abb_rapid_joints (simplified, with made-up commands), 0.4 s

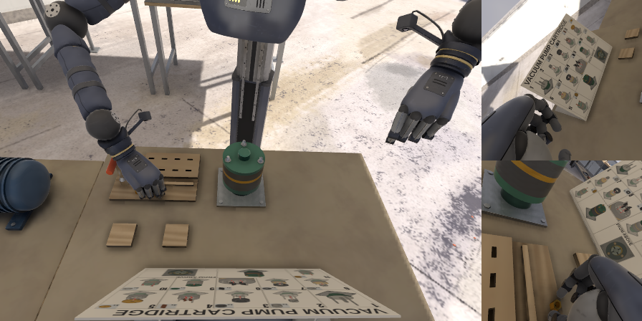R joints 52 46 -84 87 88 -33 -38, 502 -149 869, 1 3 -100, 39 92 3, 9, tips 15 30 124, 15 64 125, 7 44 74, -10 40 66, -21 39 60. L joints 39 102 -44 126 93 -43 3, 418 370 1150, 1 0 -100, -91 42 -1, 15, tips 17 -26 106, 17 -68 108, 7 -44 74, -10 -40 66, -21 -39 59. Torso joints 838. Base. Camera 865 143 1490, -65 -11 -75, -23 97 6
T_ROB_R: MoveAbsJ [51.6,45.7,-84.2,87.4,87.9,-33.4,-37.7], v10, fine, tool0;
T_ROB_R: g_MoveTo 9.2;
T_ROB_R: Set_thumb [14.8,29.6,123.8];
T_ROB_R: Set_index [15.3,64.1,124.9];
T_ROB_R: Set_middle [6.5,43.5,74.2];
T_ROB_R: Set_ring [-9.7,40.1,66.0];
T_ROB_R: Set_little [-21.3,39.3,59.6];
T_ROB_L: MoveAbsJ [38.6,102.2,-43.8,125.5,93.4,-43.3,3.0], v10, fine, tool0;
T_ROB_L: g_MoveTo 14.6;
T_ROB_L: Set_thumb [17.4,-26.2,106.1];
T_ROB_L: Set_index [17.3,-67.7,108.2];
T_ROB_L: Set_middle [6.6,-43.7,73.8];
T_ROB_L: Set_ring [-10.1,-40.3,66.2];
T_ROB_L: Set_little [-21.1,-39.0,59.4];
Set_torso [838.4];
Set_base [0.0,0.0,0.0];

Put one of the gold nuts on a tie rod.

T_ROB_R: MoveAbsJ [51.3,45.4,-84.2,86.8,88.0,-33.1,-38.2], v10, fine, tool0;
T_ROB_R: g_MoveTo 5.7;
T_ROB_R: Set_thumb [14.8,33.6,124.8];
T_ROB_R: Set_index [15.3,61.1,125.9];
T_ROB_R: Set_middle [6.4,43.4,74.2];
T_ROB_R: Set_ring [-9.9,40.2,66.0];
T_ROB_R: Set_little [-21.0,39.3,59.9];
T_ROB_L: g_MoveTo 15.2;
T_ROB_L: Set_thumb [17.3,-25.5,106.8];
T_ROB_L: Set_index [17.3,-68.2,108.1];
T_ROB_L: Set_middle [6.6,-43.8,73.7];
T_ROB_L: Set_ring [-10.1,-39.5,66.0];
T_ROB_L: Set_little [-21.4,-39.4,59.0];
Set_base [0.1,0.0,0.0];
